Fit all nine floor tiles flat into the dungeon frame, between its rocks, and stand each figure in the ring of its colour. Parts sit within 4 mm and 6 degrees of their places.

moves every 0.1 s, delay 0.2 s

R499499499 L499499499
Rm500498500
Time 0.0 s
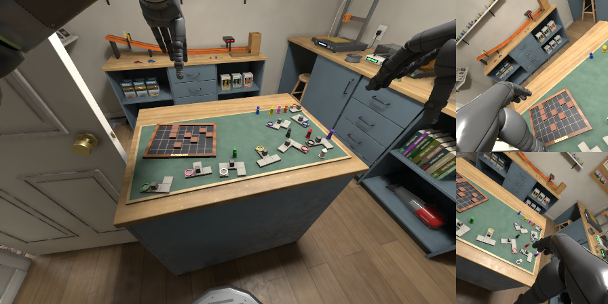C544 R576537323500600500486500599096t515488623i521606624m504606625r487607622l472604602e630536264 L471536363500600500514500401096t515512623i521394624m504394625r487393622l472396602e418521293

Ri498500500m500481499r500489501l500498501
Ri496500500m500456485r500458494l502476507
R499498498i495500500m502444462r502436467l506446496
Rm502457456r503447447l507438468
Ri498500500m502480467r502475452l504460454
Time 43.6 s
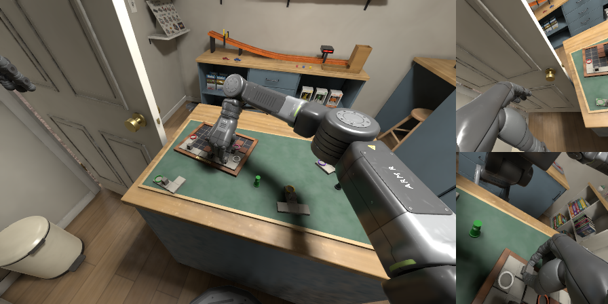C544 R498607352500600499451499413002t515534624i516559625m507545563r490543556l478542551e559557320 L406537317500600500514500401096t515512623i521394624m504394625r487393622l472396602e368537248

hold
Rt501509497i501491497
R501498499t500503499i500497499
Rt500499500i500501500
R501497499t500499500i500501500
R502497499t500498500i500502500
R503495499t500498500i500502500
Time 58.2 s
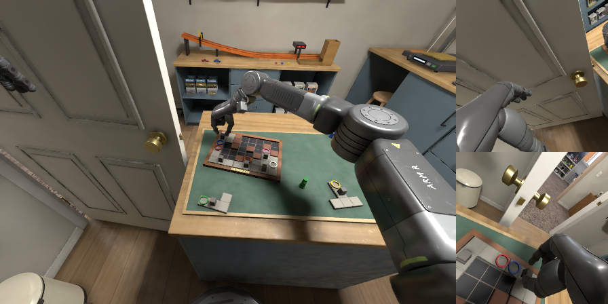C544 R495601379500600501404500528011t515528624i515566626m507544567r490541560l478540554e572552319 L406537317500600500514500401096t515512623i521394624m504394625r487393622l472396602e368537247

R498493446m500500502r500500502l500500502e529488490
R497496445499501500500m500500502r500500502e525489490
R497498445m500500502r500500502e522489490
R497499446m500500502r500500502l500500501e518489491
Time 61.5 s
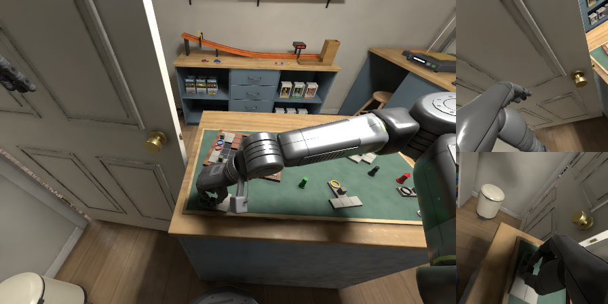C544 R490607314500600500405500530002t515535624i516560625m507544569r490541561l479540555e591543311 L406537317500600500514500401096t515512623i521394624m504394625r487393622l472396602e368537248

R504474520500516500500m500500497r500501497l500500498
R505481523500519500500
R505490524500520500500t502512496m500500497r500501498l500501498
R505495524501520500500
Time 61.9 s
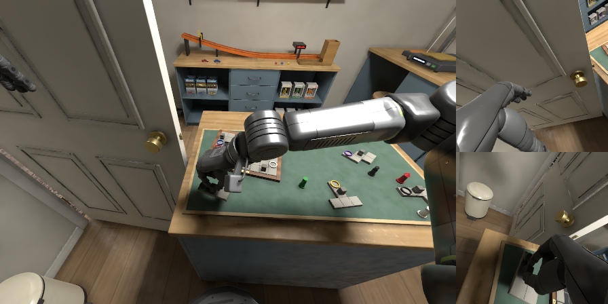C544 R491596321499600500411500546002t515535624i516560625m507544566r490541558l479540553e592537310 L406537317500600500514500401096t515512623i521394624m504394625r487393622l472396602e368537248

R505498524501520500500e493494502
R505498524500520500500m500501499r499501499l500501499
R505498524500520500500
R505499524500520500500
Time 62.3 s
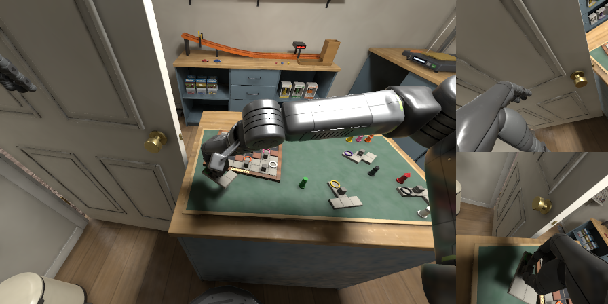C544 R493595331499600500428500569002t515535624i516560625m507544564r490542557l478541552e590535310 L406537317500600500514500401096t515512623i521394624m504394625r487393622l472396602e368537248

R505499524501520500500
R505499525501520500500
R505499524500520500500
R505499524500520500500e484495504
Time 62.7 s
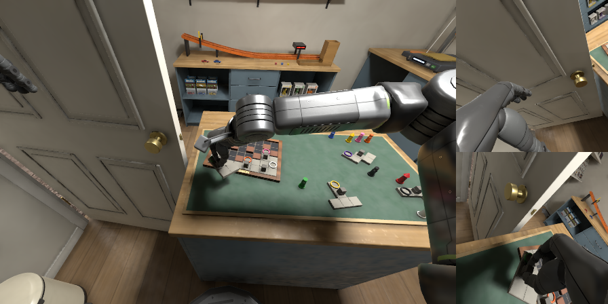C544 R494594341499600500449500586002t515535624i516560625m507545563r490542556l478541551e586535312 L406537317500600500514500401096t515512623i521394624m504394625r487393622l472396602e368538248

R505499523500520500500
R505499524501520500500
R505499524501520500500
R504499524500520500500
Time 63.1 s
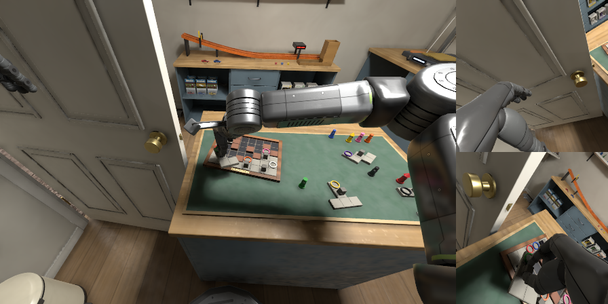C544 R496594351499600500476500597002t515535624i516560625m507545563r490542556l478541551e580534314 L406537317500600500514500401096t515512623i521394624m504394625r487393622l472396602e368538248

R505499524500520500500
R505500524500520500500
R505505522501519500500
R504511520501517500500e480504505
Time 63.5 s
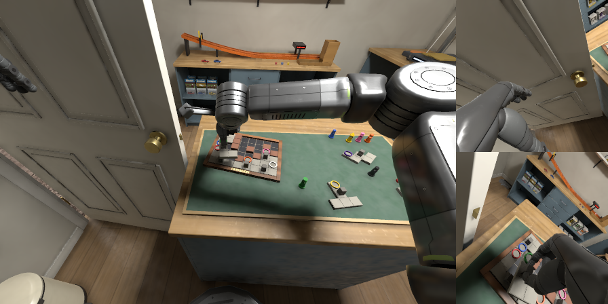C544 R498595361499600500504500600002t515535624i516560625m507545563r490542556l478541551e573535316 L406537317500600500514500401096t515512623i521394624m504394625r487393622l472396602e368538248

R503515515500513500500
R502517508500507500500
R502515502
R502508500501501500500
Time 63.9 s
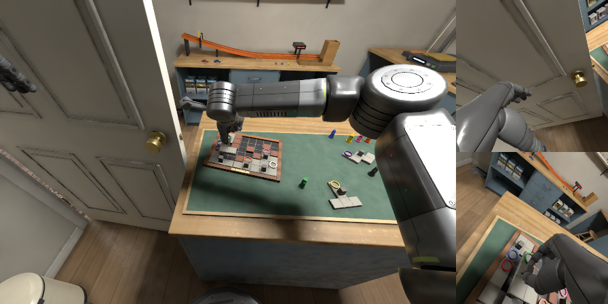C544 R499599369499600500525500597002t515535624i516560625m507545563r490542556l478541551e567538318 L406537317500600500514500401096t515512623i521394624m504394625r487393622l472396602e368537248

hold
hold
hold
R500499499500500499500
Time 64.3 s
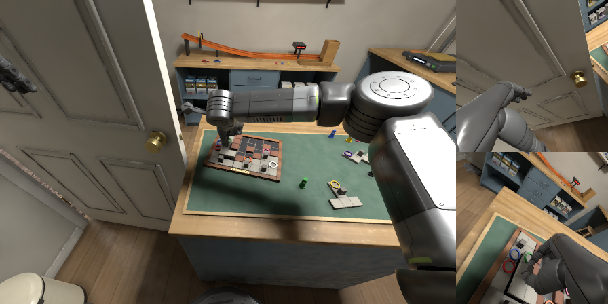C544 R499603369499600501526499596002t515535624i516560625m507545563r490542556l478541551e567539318 L406537317500600500514500401096t515512623i521394624m504394625r487393622l472396602e368537248

R499500499500501498500
R500502499
R501503499
R501505499
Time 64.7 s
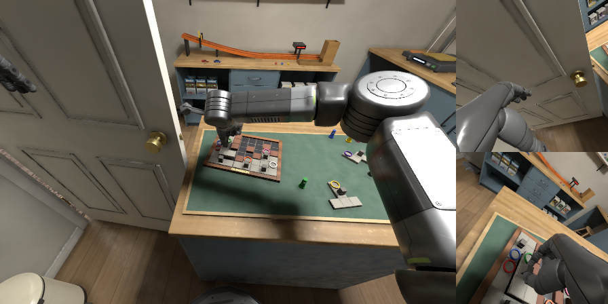C544 R499603369501600501527499596002t515535624i516560625m507545563r490542556l478541551e565539318 L406537317500600500514500401096t515512623i521394624m504394625r487393622l472396602e368538248

R501506499
R501508499
R501507499
hold
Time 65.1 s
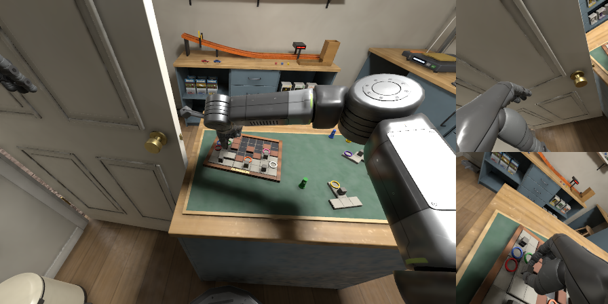C544 R499606369501600501527499596002t515535624i516560625m507545563r490542556l478541551e565541319 L406537317500600500514500401096t515512623i521394624m504394625r487393622l472396602e368538248

hold
R501499499
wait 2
Rt501506498i501494498
R501498499t500501500i500499500
Rt500499500i500501500
R501497499t500498500i500502500
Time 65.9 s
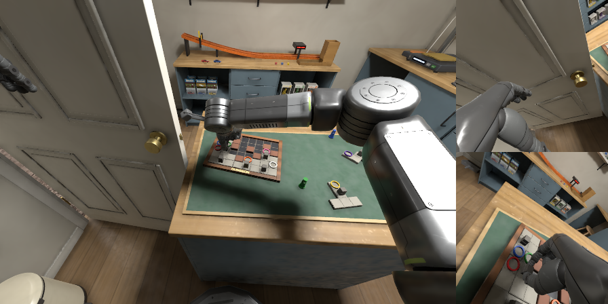C544 R499608369501600501527499596003t516535624i516560625m507545563r490542556l478541551e565541319 L406537317500600500514500401096t515512623i521394624m504394625r487393622l472396602e368538248

R501497499t500498500i500502500
R502495499t500497500i500503500
R510487499500501500500t500496500m500500501r500500501l500500501
R521479499500503500500m500499505r500500502l500500503
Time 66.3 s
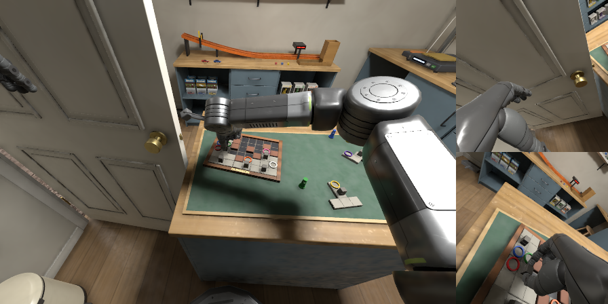C544 R499607369501600501527499596006t515532624i516563625m507545563r490542556l478541551e565541319 L406537317500600500514500401096t515512623i521394624m504394625r487393622l472396602e368538248

R537478499501505500500i499501500m500498507r500498506l500499503e528486492
R550483498500506500500m499498508r500499504l501498506e539486488
R559489497500508500500m499500505l501499503
R560494497499508501500m499501504r500500502l500500503
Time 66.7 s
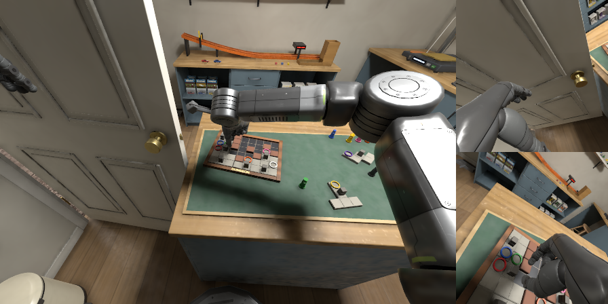C544 R509600369502600501531498595010t515529624i515565625m507543568r490541560l478541554e576536316 L406537317500600500514500401096t515512623i521394624m504394625r487393622l472396602e369538248

R559496498500508500500m500500502l500500502
R560498498500508500500m500500502r500500502e541502480
R559499497500508500500r500500502e539502478
R559499497500508500500m500501501r500500502l501500501e538502476
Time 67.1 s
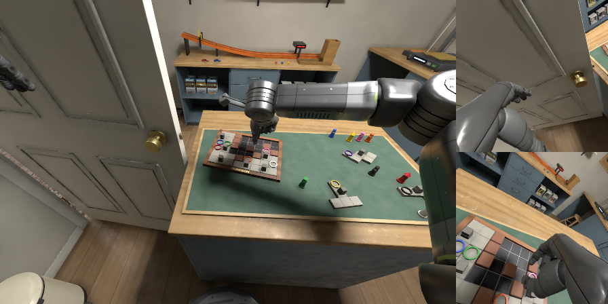C544 R532597368501600501542499591010t515529624i515565625m506543573r490541563l478540558e593536308 L406536317500600500514500401096t515512623i521394624m504394625r487393622l472396602e368537248

R559500497499508500500r500500502e535506476
R560498498500508500500e533504474
R560500498500508500500l500499501
R559499498500508500500r500499501
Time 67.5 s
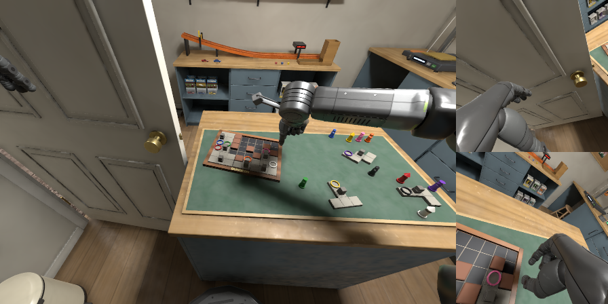C544 R555598367501600500552500586010t515529624i515565625m506543574r490541565l479540559e608538298 L406537317500600500514500401096t515512623i521394624m504394625r487393622l472396602e368537248

R559499497500508500500
R559499497500508500500
R558499497500508500500e521507473
R558499498500508500500e518506475
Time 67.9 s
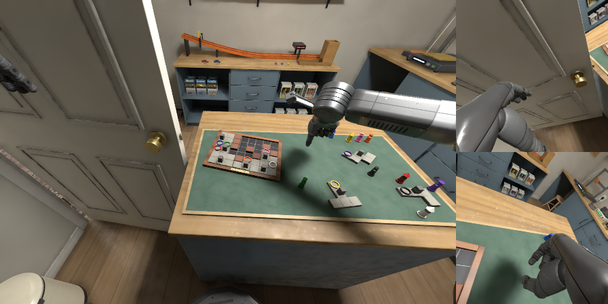C544 R579598367500600500561500579011t515529624i515565625m506544574r490540566l478539560e620542287 L406537317500600500514500401096t515512623i521394624m504394625r487393622l472396602e368538248

R558499498500508500500e516508477
R558500498500508500500e513507479
R558502497500508500500
R555503497500507500500
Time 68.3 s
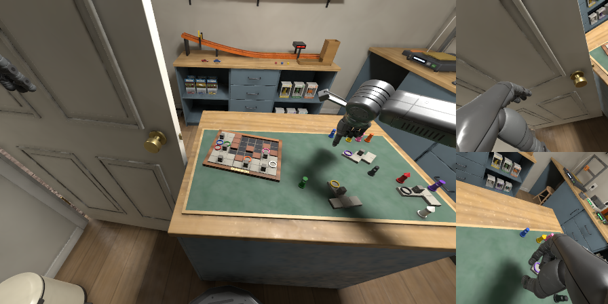C544 R603598366500600500569500572011t515529624i515565625m506544574r490540566l478539560e626545278 L406537317500600500514500401096t515512623i521394624m504394625r487393622l472396602e368537248

R544505498500506499500
R532506499500504499500
R516504499
R505501499501501500500
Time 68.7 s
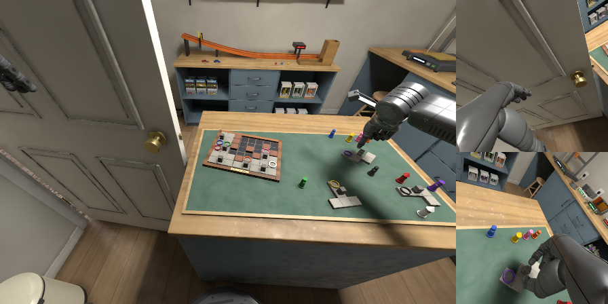C544 R623600365500600500576501565011t515529624i515565625m506544574r490540566l478539560e629548273 L406537317500600500514500401096t515512623i521394624m504394625r487393622l472396602e368538248

hold
hold
hold
hold
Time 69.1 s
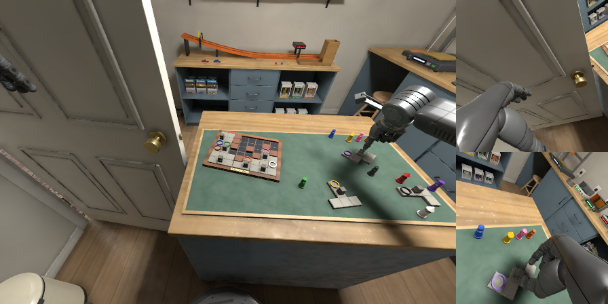C544 R626601365500600500576500564011t515529624i515565625m506544574r490540566l478539560e629548273 L406537317500600500514500401096t515512623i521394624m504394625r487393622l472396602e368538248

R498499500
hold
hold
hold
R498504499
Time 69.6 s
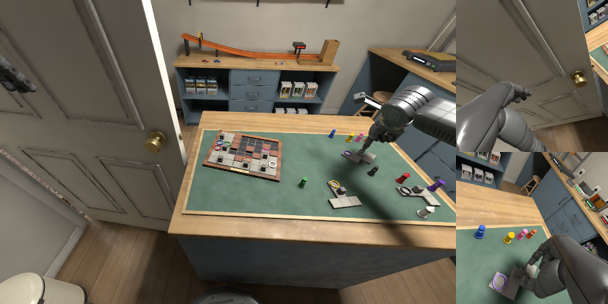C544 R625601365500600500576500564011t515529624i515565625m506544574r490540566l478539560e629548273 L406537317500600500514500401096t515512623i521394624m504394625r487393622l472396602e368537248

R498511499
R499515499
R499515500t500502500i500497500
R499511500t500505500i501495500
R500507499500501499500
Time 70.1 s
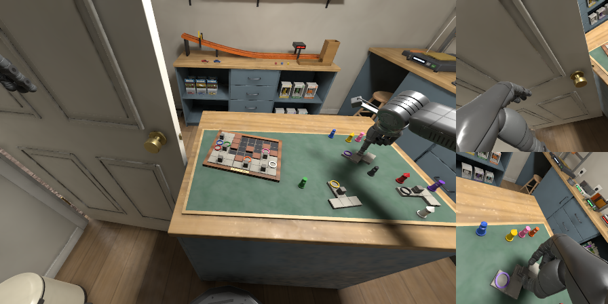C544 R625606365500600500576500564010t515529624i515565625m506544574r490540566l478539560e629549273 L406537317500600500514500401096t515512623i521394624m504394625r487393622l472396602e368537248

R500502499t500504500i501495500
Rt500504500i500495500
Rt500502499i500498499
Rt501507498i501494498m500500498r500501498l501501498
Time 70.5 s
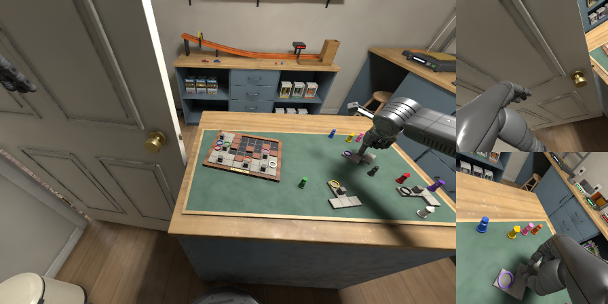C544 R625609365500600500577500564004t515533624i516561626m506544574r490540566l478539560e629549274 L406537317500600500514500401096t515512623i521394624m504394625r487393622l472396602e368538248

Rt501512496i502489496m500500497r500500497
Rt501512496i502488496l501500497
Rt501513496m500500497r500500497l501500497
R498492500500499500500t501512496i501488496m500500497r500500497
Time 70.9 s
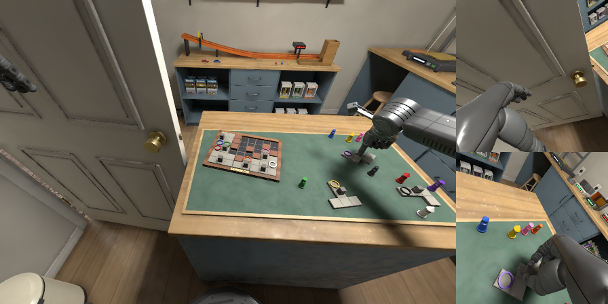C544 R625609365500600500577500564002t515534624i516559625m506544572r490540564l479540558e629549274 L406537317500600500514500401096t515512623i521394624m504394625r487393622l472396602e368537248

R495479500500497500500m500500497r500500497l501500498
R488469501500493500500m500500497r500500497l500500498
R479467501500487500500
R472473502500483500500m500500497r500501497l500500498e499493499
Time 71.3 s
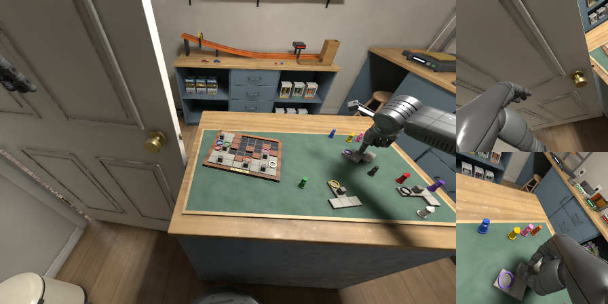C544 R624604365500600500575500566002t515535624i516559625m506544569r490540561l479539555e629549273 L406537317500600500514500401096t515512623i521394624m504394625r487393622l472396602e368537248

R469482503500481500500e499493499
R467490504500480500500m500500497r500501498l500501498
R466496504500479500500
R466497504500479500500
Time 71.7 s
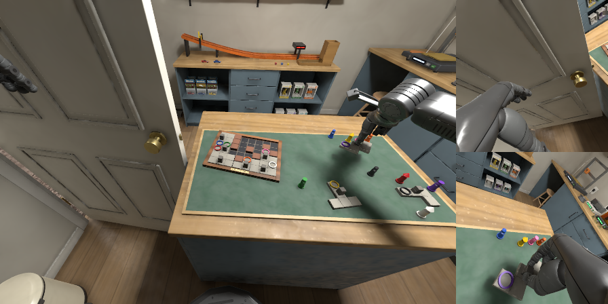C544 R613595367500600500558500582002t515535624i516559625m506544566r490541558l479539553e629546273 L406537317500600500514500401096t515512623i521394624m504394625r487393622l472396602e368538248

R466499503500479500500m500501498r500501499l500501499
R466498503500479501500
R466499503500479501500
R467499503500480500500r499501499l500501499
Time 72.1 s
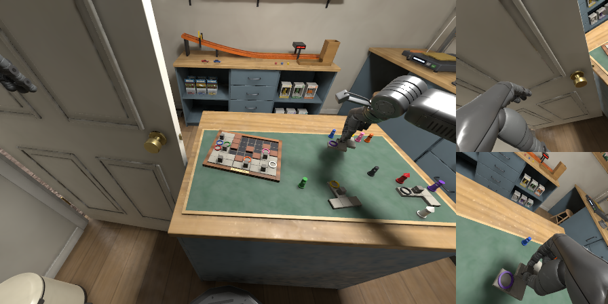C544 R599594369501600500532500595002t515535624i516559625m507545563r490541557l478541552e628546275 L406537317500600500514500401096t515512623i521394624m504394625r487393622l472396602e368538248

R467499503500480500500e494495509
R467498504500479500500e493494511
R467498504500479501500e493495511
R467499503500480501500
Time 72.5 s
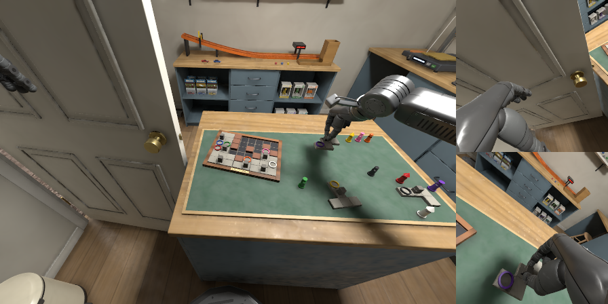C544 R586595370501600500503500600003t515535624i516559625m507545563r490542556l478542551e625544279 L406537317500600500514500401096t515512623i521394624m504394625r487393622l472396602e368538248

R467499503501480501500
R467499503501479500500
R467499503500479500500
R466498503500480500500
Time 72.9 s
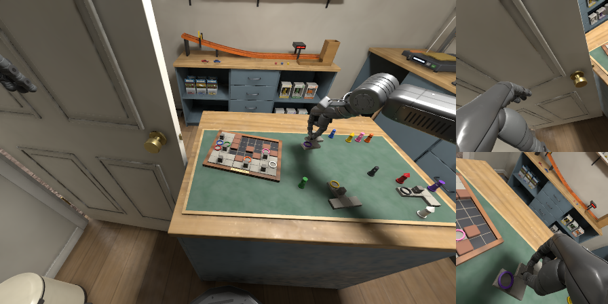C544 R572594372500600500475500597003t515535624i516559625m507545563r490542556l478542551e622544284 L406537317500600500514500401096t515512623i521394624m504394625r487393622l472396602e368538248

R467499503500480500500
R467499503500480501500e486497518
R467499503500479501500
R467498503501479500500
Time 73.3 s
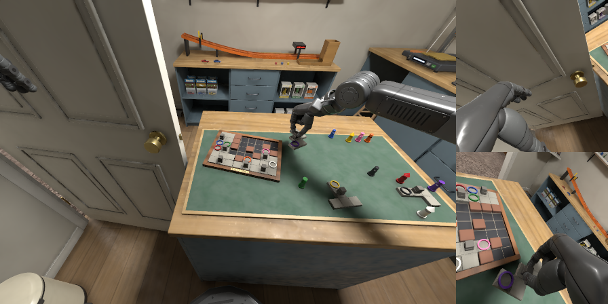C544 R559594373501600500448500586003t515535624i516559625m507545563r490542556l478542551e617543291 L406537317500600500514500401096t515512623i521394624m504394625r487393622l472396602e368538248

R467498503501479500500
R467499503500480500500
R467499503500480500500
R468501503500480500500
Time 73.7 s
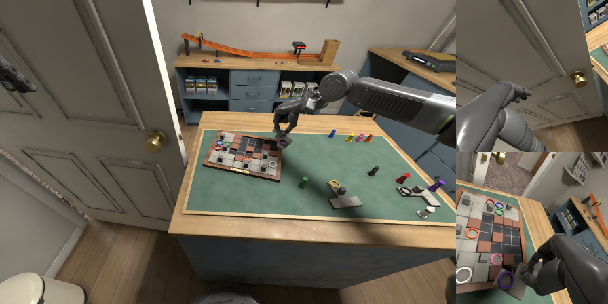C544 R545594375500600501426500567003t515535624i516559625m507545563r490542556l478542551e610544299 L406537317500600500514500401096t515512623i521394624m504394625r487393622l472396602e368537248

R468502502500479501500e474505521
R469506502500480501500
R471510502501482500500
R477515502501486500500
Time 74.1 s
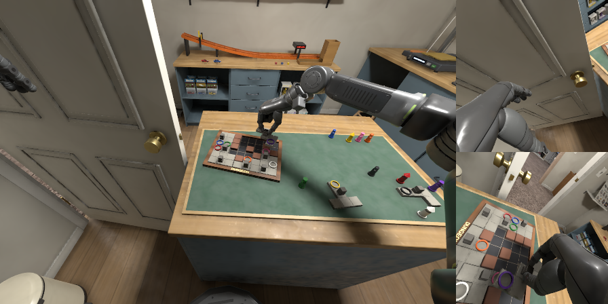C544 R532595376500600500410500543003t515535624i516559625m507545563r490542556l478542551e600546307 L406537317500600500514500401096t515512623i521394624m504394625r487393622l472396602e368537248

R486516501500491500500
R494513500500496500500
hold
hold
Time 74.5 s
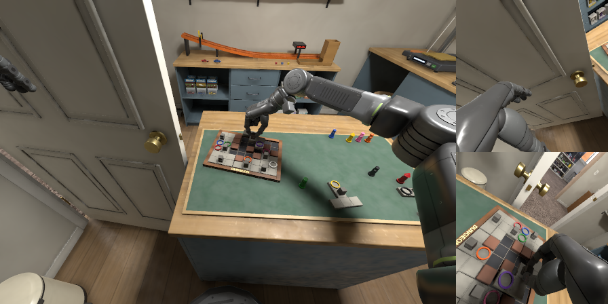C544 R524602377500600500404500527003t515535624i516559625m507545563r490542556l478542551e593551311 L406537317500600500514500401096t515512623i521394624m504394625r487393622l472396602e368537247

R501499499
hold
hold
hold
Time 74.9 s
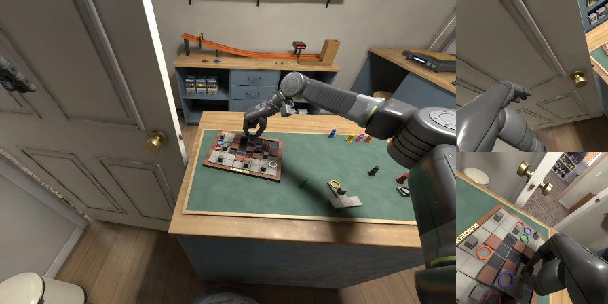C544 R524602377500600500404500527003t515535624i516559625m507545563r490542556l478542551e593551311 L406537317500600500514500401096t515512623i521394624m504394625r487393622l472396602e368537248

R502499499500499500500
hold
hold
hold
R502500499500500501500
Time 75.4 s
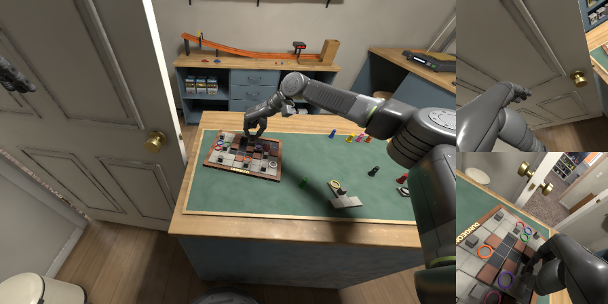C544 R524602377500600500403500526003t515535624i516559625m507545563r490542556l478542551e593551311 L406537317500600500514500401096t515512623i521394624m504394625r487393622l472396602e368537248

R502501499501500502500
R502503499
R501503499
R501505499
R500506499
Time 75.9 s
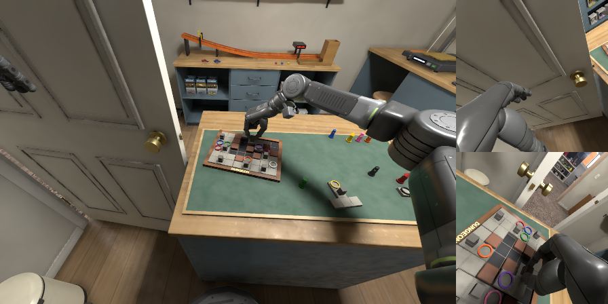C544 R524604377498600501403498526003t515535624i516559625m507545563r490542556l478542551e594552311 L406537317500600500514500401096t515512623i521394624m504394625r487393622l472396602e368537248

R500507499
R501508499t500510497i502487495r500501500
hold
hold
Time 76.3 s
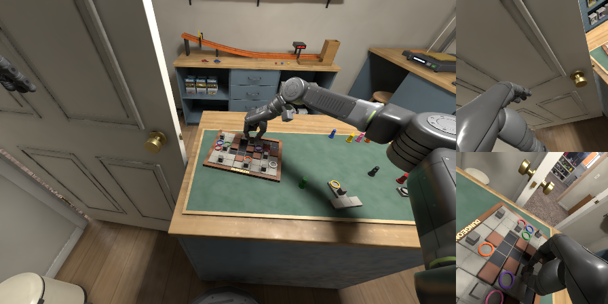C544 R524606377498600501403498526002t515536623i515560626m507545563r490542556l478542551e594554311 L406537317500600500514500401096t515512623i521394624m504394625r487393622l472396602e368537248

hold
R501499499
hold
Rt500506498i501493498
R501498499t500501500i500500501
Rt500499500i500501500
Rt500498500i500501500
R501498499t500498500i500501499
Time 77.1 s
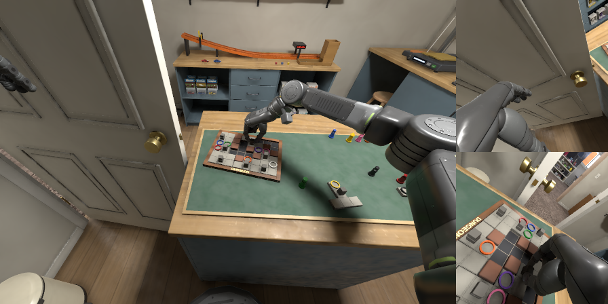C544 R524607377498600501403498526004t515534624i515561626m507545563r490543556l478542551e594554311 L406537317500600500514500401096t515512623i521394624m504394625r487393622l472396602e368537248

R501497499t500497500i500502500
R502490498i500502499
R506481495500499500500e505490497
R515476487500498500500i500501500e514487492
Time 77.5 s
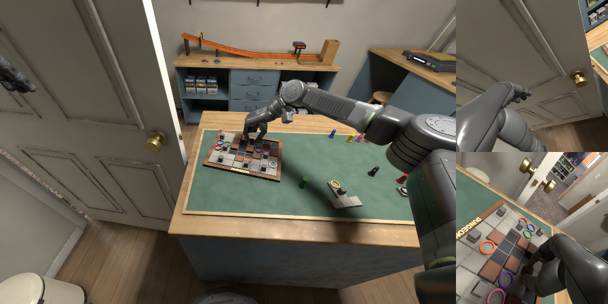C544 R525606377498600501403498526008t514531624i516563625m507545563r490543556l478542551e594554310 L406537317500600500514500401096t515512623i521394624m504394625r487393622l472396602e368537248

R528479475500495500500t500499500m500500502r500500503l500499501e527490483
R538486467500494500500m500499507r500500504l501498505e536496475
R542492464500493500500t501498500i500501500m500499505r500498507l501498504e538500470
R543498463499493500500m500499507r500498504l501498506e535502470
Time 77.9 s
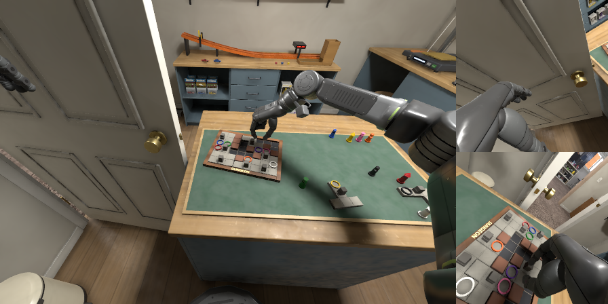C544 R534598369499600502402498521010t514530624i516565625m507545565r490543558l478541552e604550304 L406537317500600500514500401096t515512623i521394624m504394625r487393622l472396602e368537248

R541499464499492500500m500500505r500500503
R541500464499492500500m500500505r500500502l500499504
R541499464499492500500r500500502
R542499463499493499500
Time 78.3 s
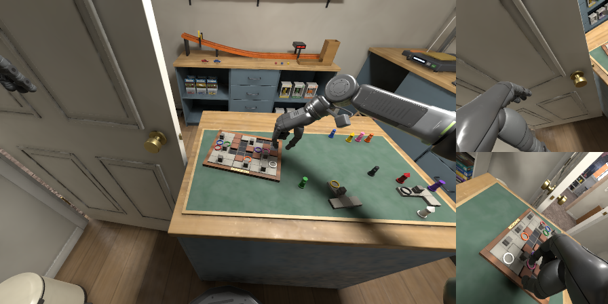C544 R551598355498600501401498510011t515528624i516566625m507544572r490542563l478539558e618551291 L406537317500600500514500401096t515512623i521394624m504394625r487393622l472396602e368537248

R542499463499493499500m499500501r500499501
R542500463499493499500r500499501
R541500464499492500500m500500501
R540501465500492500500r500499501
